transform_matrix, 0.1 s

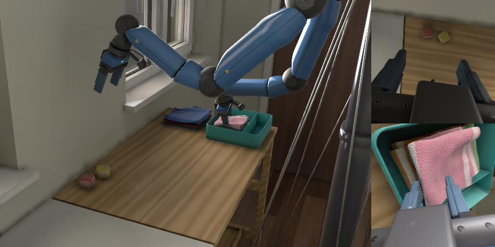R 472 -356 110, 3 -56 -83, 3 -83 56, 40. L 686 298 412, 38 0 -93, 1 -100 0, 84. Base. Camera -154 1469 875, 39 -84 -39, -90 -43 4
right matrix: 0.999 0.033 0.027 0.472 0.043 -0.831 -0.555 -0.356 0.004 0.556 -0.831 0.110; gripper: 0.040
left matrix: 0.926 0.008 0.377 0.686 0.008 -1.000 0.001 0.298 0.377 0.002 -0.926 0.412; gripper: 0.084
base: 0.000 0.000 0.000

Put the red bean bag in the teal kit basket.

right matrix: 0.999 0.037 0.021 0.472 0.043 -0.862 -0.505 -0.350 -0.001 0.506 -0.863 0.126; gripper: 0.046
